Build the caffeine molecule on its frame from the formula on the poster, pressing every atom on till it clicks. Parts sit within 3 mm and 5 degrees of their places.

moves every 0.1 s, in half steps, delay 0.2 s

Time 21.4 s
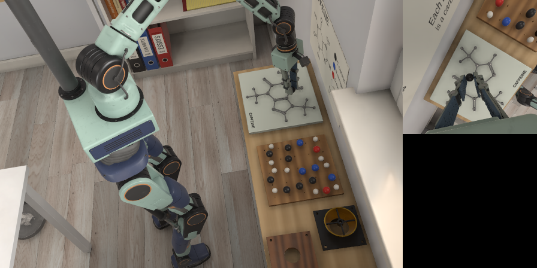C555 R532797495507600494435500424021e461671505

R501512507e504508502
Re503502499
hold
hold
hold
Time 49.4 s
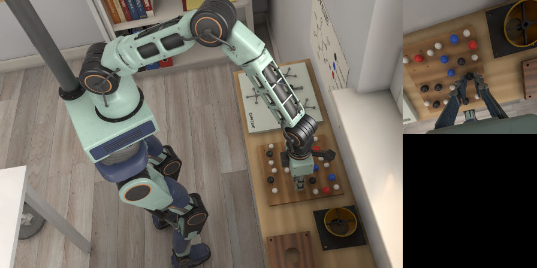C555 R526802404500600501507501400021e480665436

R489476598
R489492609
R490498611
R488500611
R490500611e485490572
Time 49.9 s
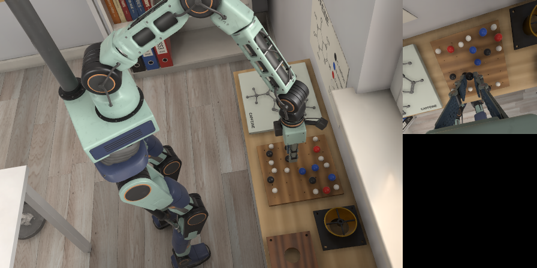C555 R523796429500600501507501400021e476656452

R488500611e484494571
R488502611e481496568
R490500611e479498567
R490500611502498501500e477498566
R488500611e476502564
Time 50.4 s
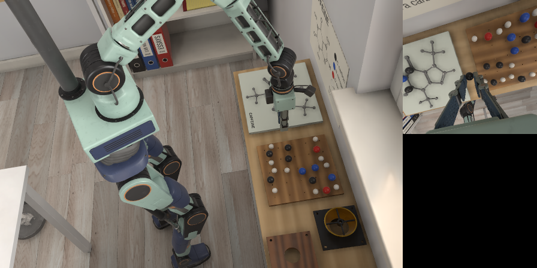C555 R520796459500600500507501400021e471655472

R489502609
R490508596
R492514582
R494518552
R498516525
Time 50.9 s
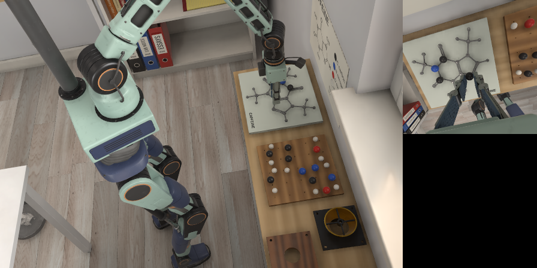C555 R516797486499600501508501400021e465657488

R499510508
R501504503
hold
hold
hold
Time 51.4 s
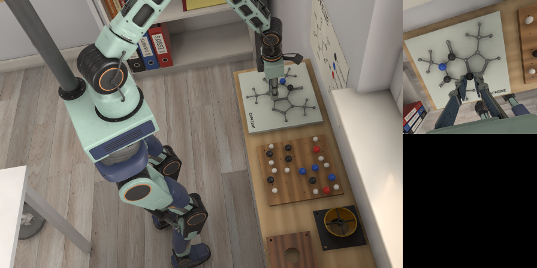C555 R516800489499600501508501400021e465659490

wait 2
R500506500
R500514500
R500518500
R500518500
R500520500
R498522499
